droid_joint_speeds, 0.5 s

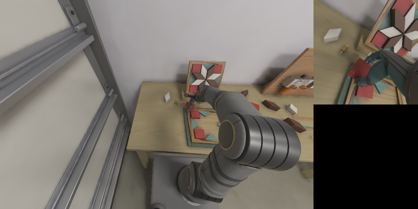R joints 7 2 -1 121 5 28 11, 465 -32 935, -9 20 -98, 93 -32 -15, 53, tips 13 7 105, 18 72 106, 3 72 105. Torso joints 491. Base. Camera 17 163 1459, 65 3 -76, 5 -100 0

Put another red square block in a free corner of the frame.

[0.54, 0.15, -0.30, -0.05, 1.40, 0.27, -2.27, 0.53, 0.000, 0.000, 0.000, 0.000, 0.000, 0.000, 0.000, 0.000, 0.000, 0.000, 0.000, 0.000, 0.000]
